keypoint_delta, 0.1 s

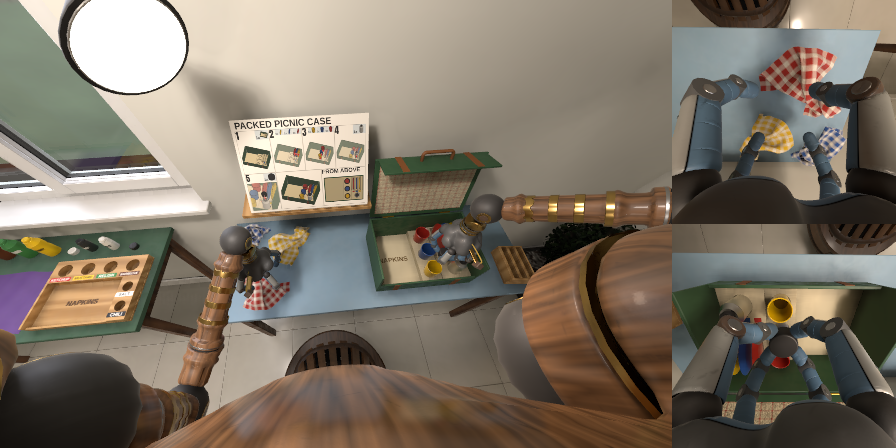R 413 776 364, 0 100 0, -78 0 63, 34, tips 0 -26 177, 26 0 177, 0 27 177, -28 0 177. L -277 827 295, 0 100 0, -63 0 -78, 99, tips 0 59 179, 60 0 178, 0 -60 178, -60 0 179. Base. Camera 1006, 0 84 54, 100 0 0

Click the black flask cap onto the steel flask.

R543503503491500509514500491t500526485i463501475m499461475r539499475 L500500500497500496502500504t500499500i500500500m500500500r500500500 B500500500
